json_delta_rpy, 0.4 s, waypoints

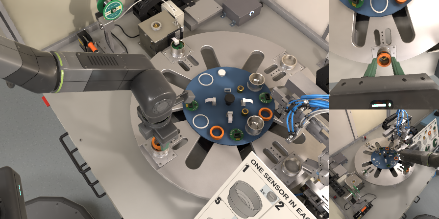R 583 4 66, 0 0 -100, 25 -97 0, 38. Base. Camera 479 -371 877, 16 48 -86, 93 -36 -3

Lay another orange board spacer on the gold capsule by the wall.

{"arm": {"position": {"x": -0.5, "y": 0.0, "z": -2.7}, "rotation": {"roll": -0.1, "pitch": 0.0, "yaw": 0.0}, "grip": 0.26}, "base": {"forward": 0.1, "left": -0.1, "turn_left": 0.0}}
